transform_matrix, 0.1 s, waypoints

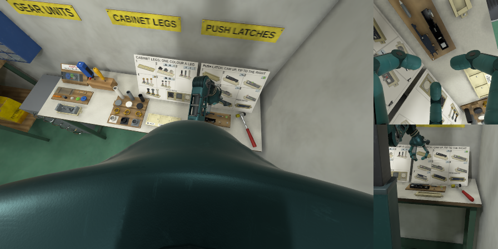R 495 -115 197, 0 0 -100, -36 93 0, 46, tips 0 -32 137, 27 16 136, -27 16 137. Camera 86 2 908, 37 1 -93, 3 -100 0
matrix: -0.932 -0.363 0.003 0.495 -0.363 0.932 0.001 -0.115 -0.004 0.000 -1.000 0.197; gripper: 0.046; thumb: 0.000 -0.032 0.137; index: 0.027 0.016 0.136; middle: -0.027 0.016 0.137

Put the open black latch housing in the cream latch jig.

matrix: -0.934 -0.357 0.002 0.495 -0.357 0.934 0.010 -0.115 -0.005 0.008 -1.000 0.151; gripper: 0.047; thumb: 0.000 -0.031 0.137
